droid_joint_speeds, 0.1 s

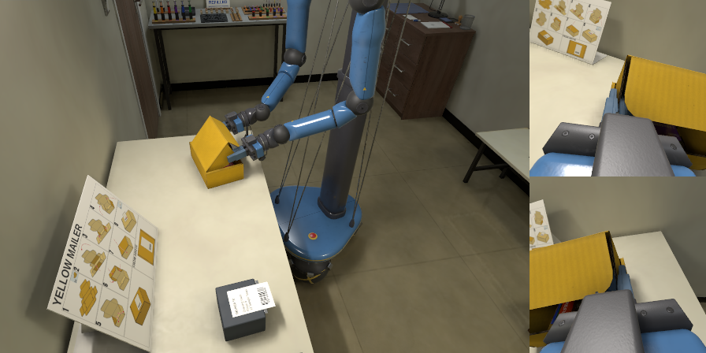R joints -35 -9 78 -99 -36 111, 518 -67 113, 98 -2 -20, -3 -100 -3, 6. L joints -25 -13 82 -107 -29 117, 512 130 114, 98 6 -18, 6 -100 3, 6. Torso joints 803. Base. Camera 828 1152 929, -31 -69 -65, -92 40 2

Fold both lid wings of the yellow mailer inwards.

[0.00, 0.08, -0.43, -0.87, -0.23, 0.85, 0.83, 0.02, 0.08, -0.38, -0.92, -0.24, 0.88, 1.00, 0.001, 0.000, 0.000, 0.00]
